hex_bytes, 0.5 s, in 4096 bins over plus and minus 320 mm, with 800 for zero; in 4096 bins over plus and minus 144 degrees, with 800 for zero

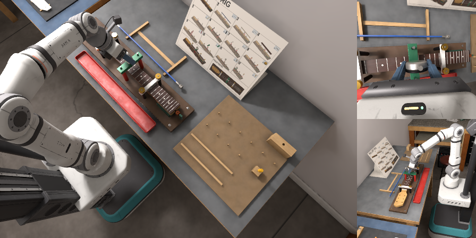R -219 757 505, 40 91 7, 68 -24 -70, 54. Camera 891, -2 95 31, 100 2 0

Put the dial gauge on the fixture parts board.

8778626C48008008009A4
